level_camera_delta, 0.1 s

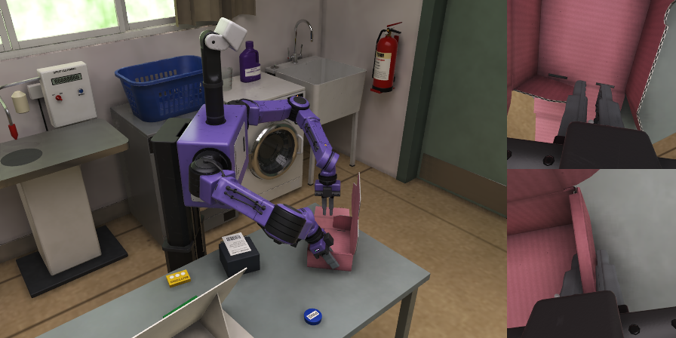R 258 1059 1207, 56 82 -11, -18 -1 -98, 13. L 262 985 1418, 4 99 -16, -98 7 18, 14. Base. Camera 1889, -1 49 87, 100 3 0

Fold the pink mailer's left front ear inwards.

R501508500500500500491 L435496532509500502500
